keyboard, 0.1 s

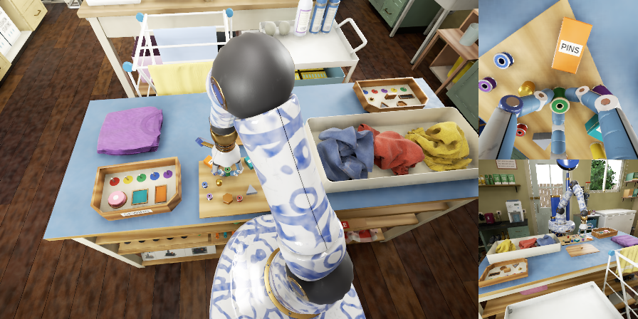R -41 701 405, 0 100 0, 81 0 59, 19, tips 0 -15 147, 16 10 147, -16 9 146. Base. Camera 738, 0 84 54, 100 0 0

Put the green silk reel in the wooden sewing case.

> a4 r16 q1 x15
